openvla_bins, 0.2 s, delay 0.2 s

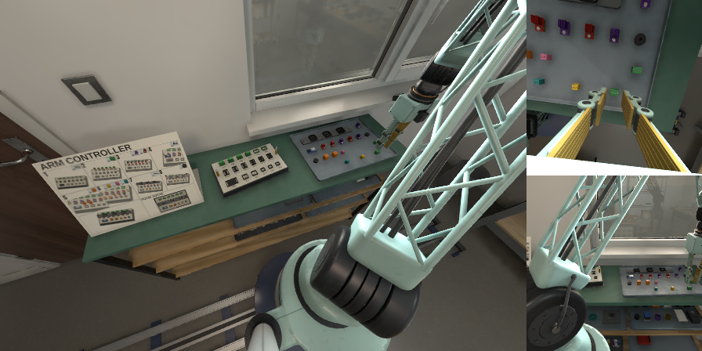R 582 -152 847, 0 58 81, 94 -28 21, 34. Base. Camera 1495, 0 -58 -82

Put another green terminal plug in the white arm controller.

128 132 133 128 128 128 49 128 128 128
